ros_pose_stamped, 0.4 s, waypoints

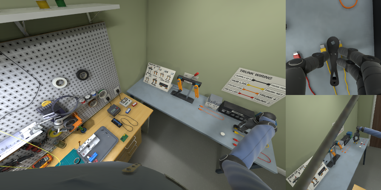R 808 -741 68, 14 -2 -99, 83 -54 13, 18, tips 0 -20 176, 15 20 178, -15 19 177. Base. Camera 133 17 959, 65 22 -73, 32 -95 -1
pose: {position: {x: 0.8084, y: -0.7407, z: 0.0676}, orientation: {x: 0.877, y: 0.475, z: 0.057, w: 0.043}}
gripper: {position: 0.0176}
thumb: {thumb_x: 0.0000, thumb_y: -0.0205, thumb_z: 0.1758}
index: {index_x: 0.0152, index_y: 0.0200, index_z: 0.1775}
middle: {middle_x: -0.0152, middle_y: 0.0191, middle_z: 0.1774}
base: {forward: 0.0000, left: 0.0000, turn_left: 0.000}

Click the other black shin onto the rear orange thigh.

pose: {position: {x: 0.8288, y: -0.6507, z: 0.0956}, orientation: {x: 0.927, y: 0.346, z: 0.118, w: 0.085}}
gripper: {position: 0.0038}
thumb: {thumb_x: 0.0000, thumb_y: 0.0084, thumb_z: 0.1618}
index: {index_x: 0.0152, index_y: -0.0039, index_z: 0.1676}
middle: {middle_x: -0.0152, middle_y: -0.0027, middle_z: 0.1685}
base: {forward: -0.0003, left: 0.0000, turn_left: 0.000}
